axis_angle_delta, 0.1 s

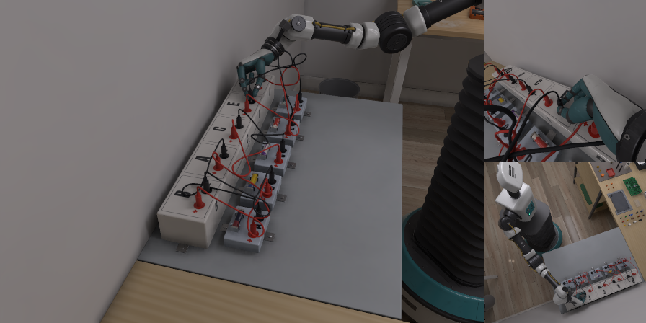R 734 -360 930, 35 65 -67, 91 -41 8, 0, tips 18 36 124, 16 56 126, 6 45 62, -10 43 56, -22 42 51. Base. Camera 1235 640 1576, -33 -70 -63, -90 44 -2

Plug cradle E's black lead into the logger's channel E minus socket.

position: -0.1 0.2 -0.3; rotation: 0.02 0.02 -1.00 3.0; gripper: 0.0; thumb: 0.0 2.6 -1.2; index: 0.5 -2.7 -1.3; middle: 0.0 0.0 0.0; ring: 0.0 0.0 0.0; little: 0.0 0.0 0.0
base: 0.0 0.0 0.0
